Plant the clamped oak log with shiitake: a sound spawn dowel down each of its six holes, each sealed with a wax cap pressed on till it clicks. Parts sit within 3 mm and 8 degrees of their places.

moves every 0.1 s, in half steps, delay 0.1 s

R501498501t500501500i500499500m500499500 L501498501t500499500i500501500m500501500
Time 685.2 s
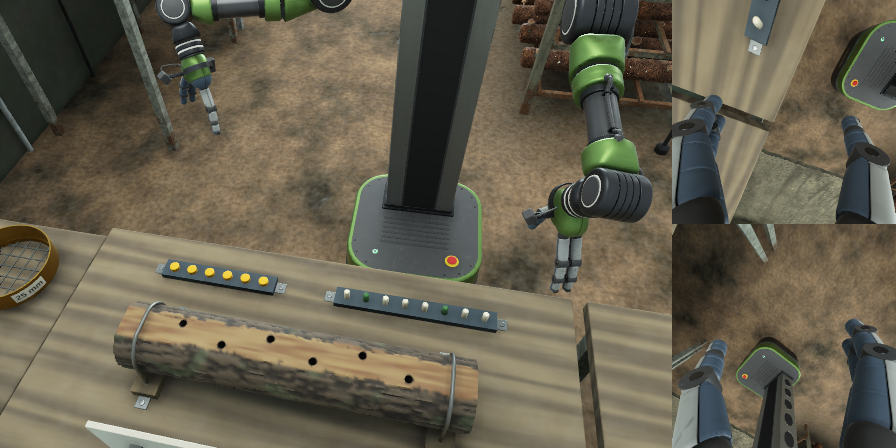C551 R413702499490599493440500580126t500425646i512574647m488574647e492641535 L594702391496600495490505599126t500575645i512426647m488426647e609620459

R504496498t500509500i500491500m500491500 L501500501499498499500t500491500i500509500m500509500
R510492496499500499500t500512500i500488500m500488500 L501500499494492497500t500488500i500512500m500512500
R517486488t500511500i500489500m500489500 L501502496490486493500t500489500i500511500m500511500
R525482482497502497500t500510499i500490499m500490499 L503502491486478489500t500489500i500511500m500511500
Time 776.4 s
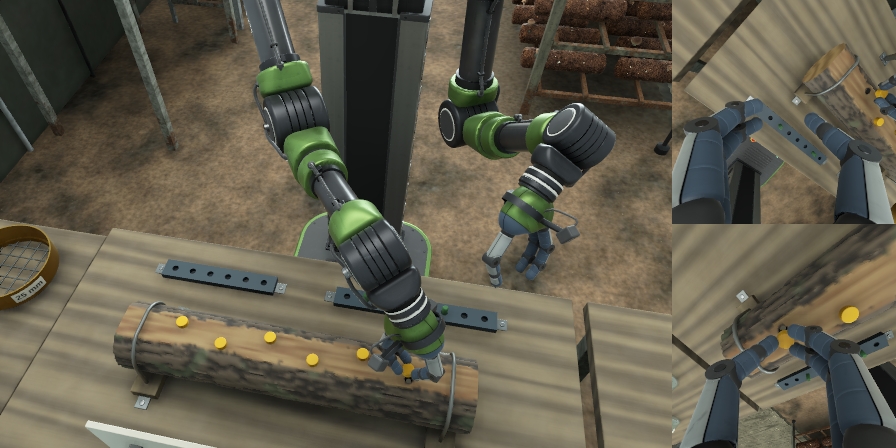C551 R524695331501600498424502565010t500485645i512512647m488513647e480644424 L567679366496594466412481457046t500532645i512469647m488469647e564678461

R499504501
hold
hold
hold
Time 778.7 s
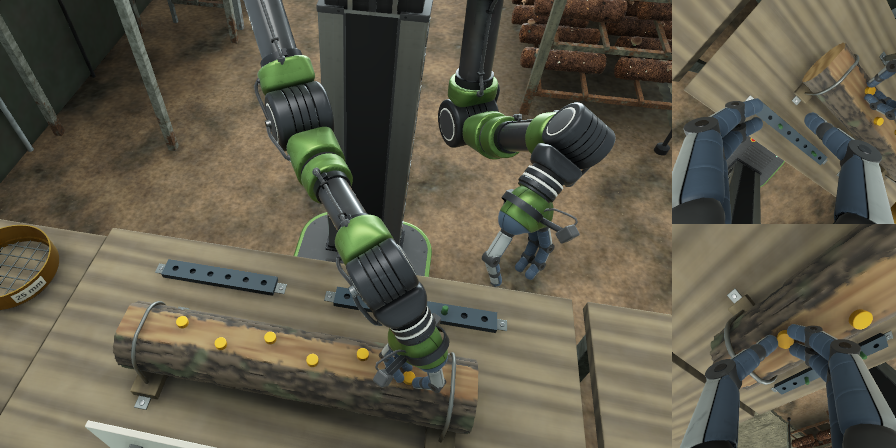C551 R524700331500600500424500565010t500485646i512512647m488513647e480644424 L566679366496594466412481457046t500532645i512469647m488469647e564678461

Rt500501500i500499500m500499500
Rt500499500i500501500m500501500
Rt500498500i500502500m500502500
Rt500496500i500504500m500504500
R500500503t500495500i500505500m500505500
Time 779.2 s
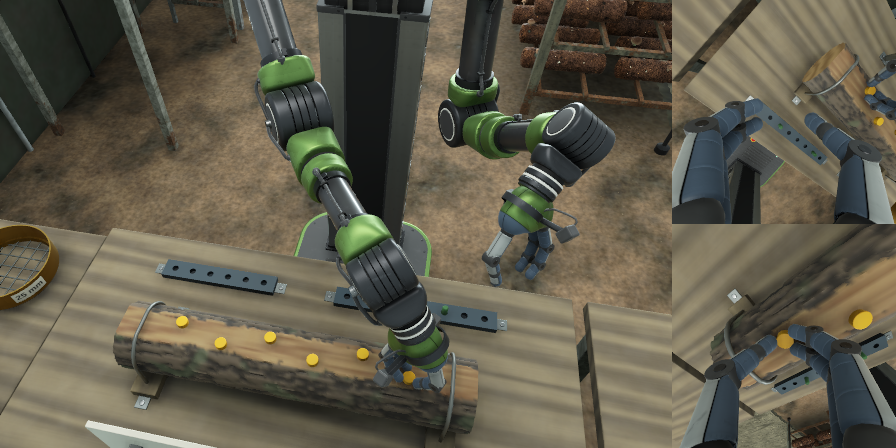C551 R524700331500600500424500565013t500483646i512514647m488514647e480644424 L566679366496594466412481457046t500532645i512469647m488469647e564678461

Rt500497500
Rt500499499
R497494503
R497480503
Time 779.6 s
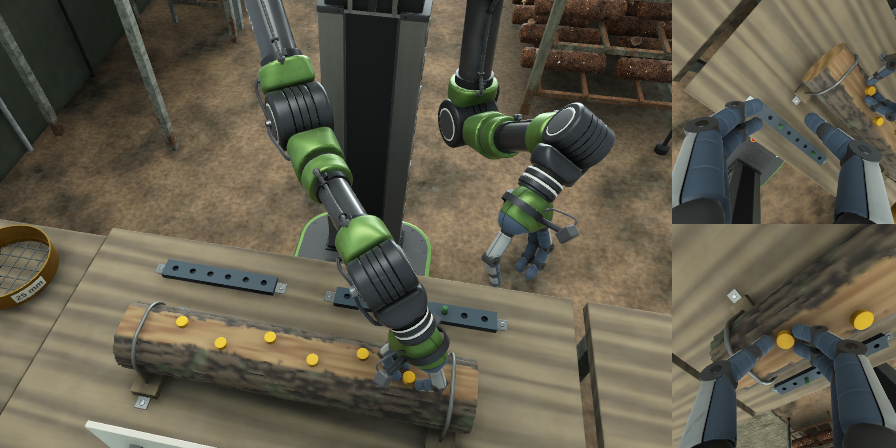C551 R524700331500600500424500565021t500480646i512518647m488518647e480644424 L566679366496594466412481457046t500532645i512469647m488469647e564678461

R494468506
R482472516t500501500
R468486528
R471504527500502500500
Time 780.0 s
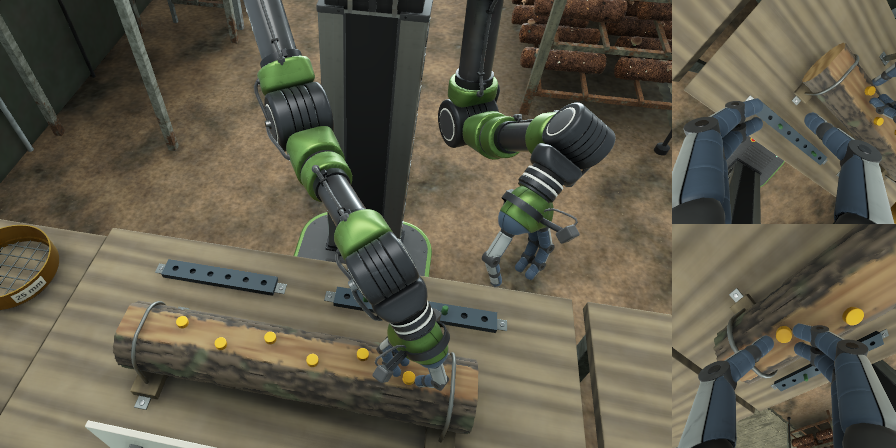C551 R523696332500600500424500565021t500480645i512518647m488518647e478647426 L567679366496594466412481457046t500532645i512469647m488469647e564678461

R482514519
R492526509
R496536504
R494538506
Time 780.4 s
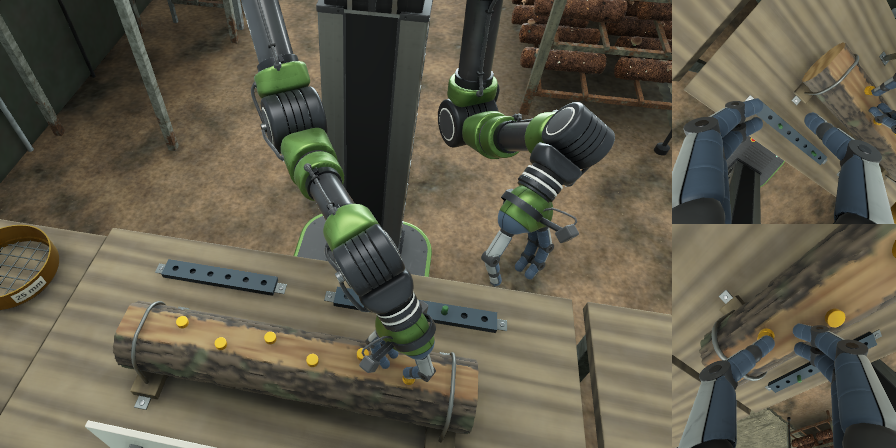C551 R520698335501600499425501566018t500483644i512518647m488518647e477649428 L566679366496594466412481457046t500532645i512469647m488469647e564678461

R493542507t500497502
R492540509
Rt500495503
Rt500493504
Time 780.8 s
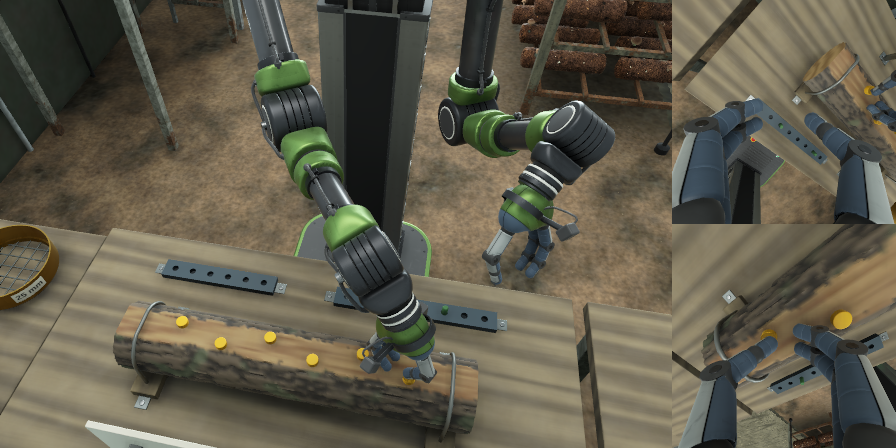C551 R520699335502600497425503566017t500484643i512518647m488518647e476650428 L567679366496594466412481457046t500532645i512469647m488469647e564678461

hold
Rt500492505
R490532507t500491505
R493504507t500490505
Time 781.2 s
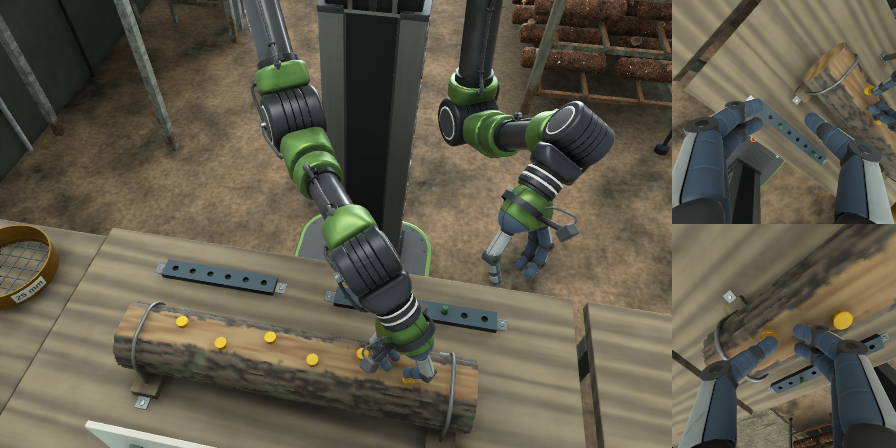C551 R520699335502600497425504566017t500484644i512518647m488518647e476650428 L567679366496594466412481457046t500532645i512469647m488469647e564678461

R493474507t500485505i500504500m500504500
R492448511501502501500t500476503i500513500m500512500
R488428521494504497500t500477500m500512500
R471424553487508493500t500494498
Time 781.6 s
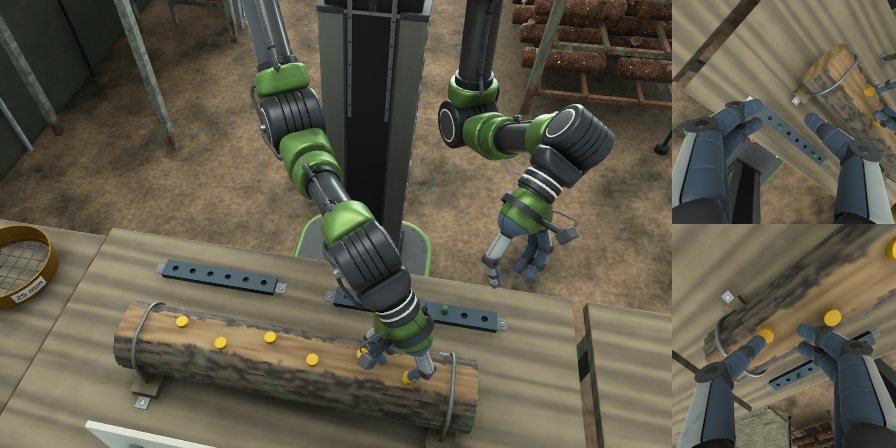C551 R519692336502600498425503566048t500462648i512527647m488527647e476651430 L566679365496594466412481457046t500532645i512469647m488469647e564679461

R454430586484510490500t500505498
R439444607484512488500t500508498
R432460615483512486500
R430476616483514486500
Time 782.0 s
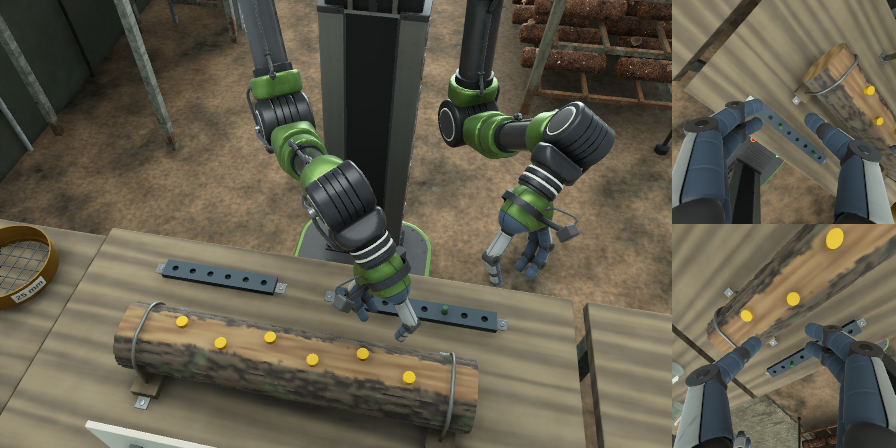C551 R510682352508599487430515570047t500467646i512531647m488531647e469665446 L566679366496594466412481457046t500532645i512469647m488469647e564678461

R430484619484514488500
R430488619484512488500
R432492617484512488500
R441494602486510489500
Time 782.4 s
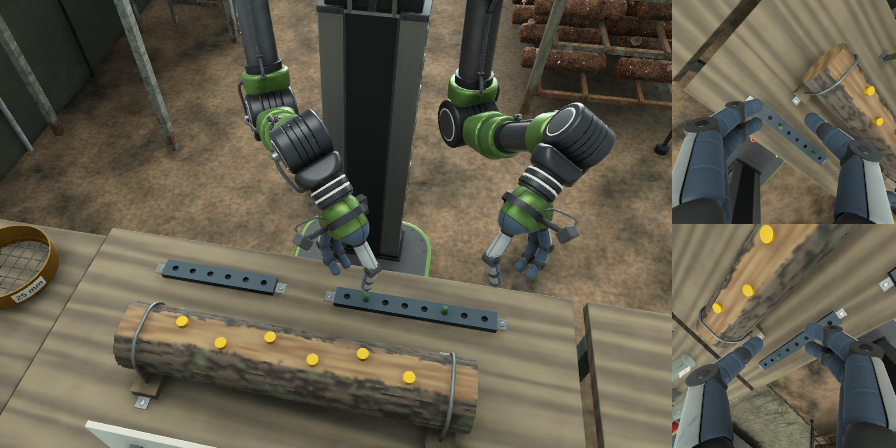C551 R499679372515596476438528573046t500468645i512531647m488531647e460676469 L566679366496594466412481457046t500532645i512469647m488469647e564678461

R455498579489508492500
R473498546
hold
R497500506
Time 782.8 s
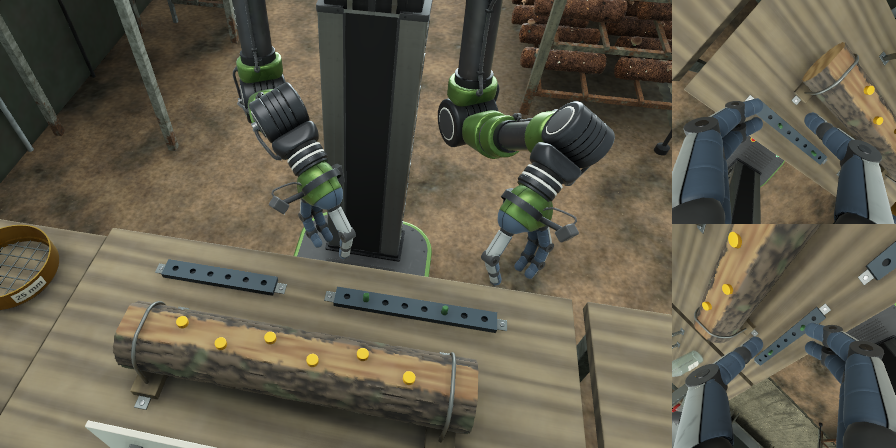C551 R493679382517594470442534574046t500468645i512531647m488531647e456678482 L566679366496594466412481457046t500532645i512469647m488469647e564678461

hold
hold
hold
hold
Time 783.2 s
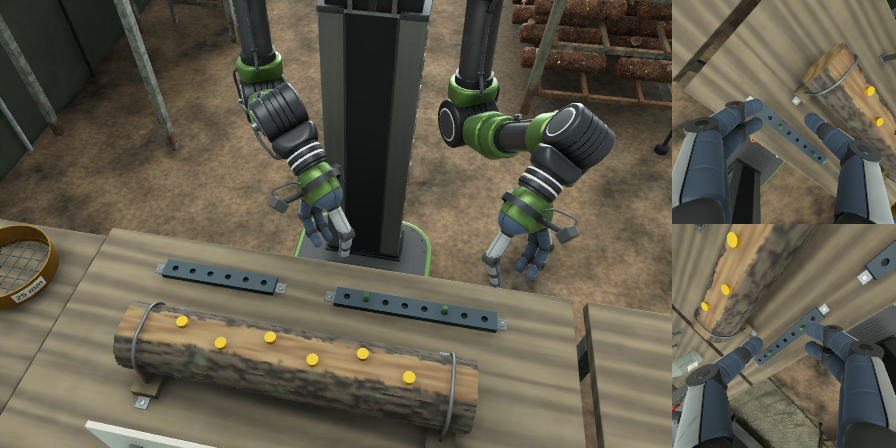C551 R493679382517594471441534574046t500468645i512531647m488531647e456678482 L566679366496594466412481457046t500532645i512469647m488469647e564678461

hold
hold
hold
hold
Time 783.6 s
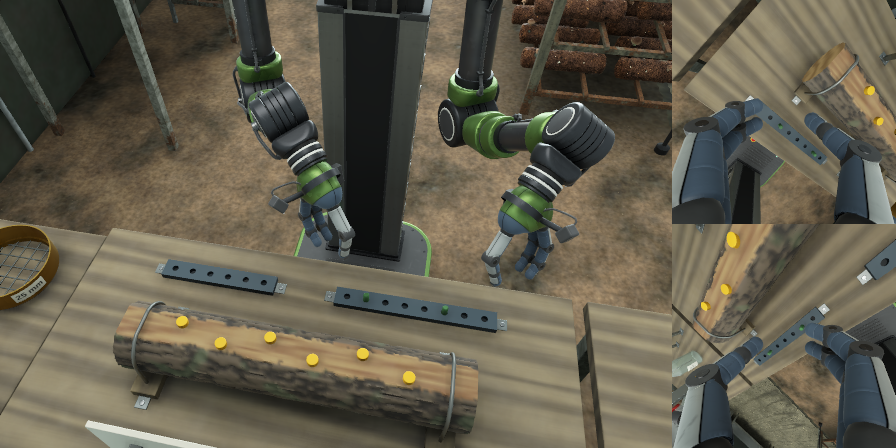C551 R493679382517594471441534574046t500468645i512531647m488531647e456678482 L566679366496594466412481457046t500532645i512469647m488469647e564678461

hold
hold
hold
hold
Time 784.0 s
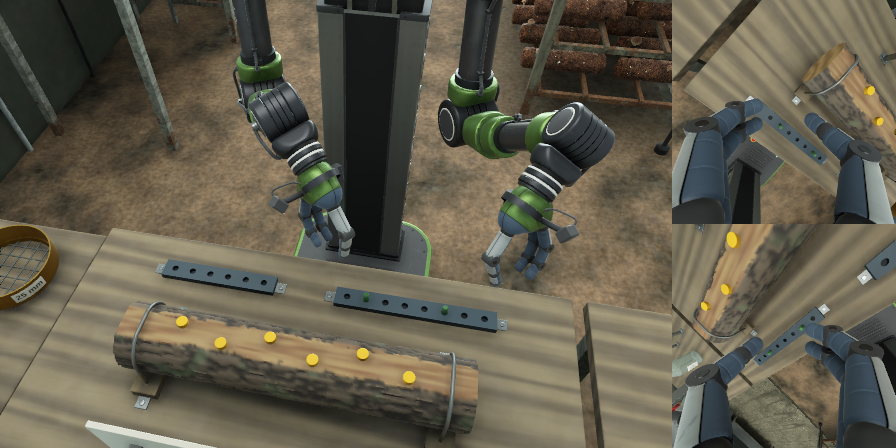C551 R493679382517594471441534574046t500468645i512531647m488531647e456678482 L566679366496594466412481457046t500532645i512469647m488469647e564678461

done
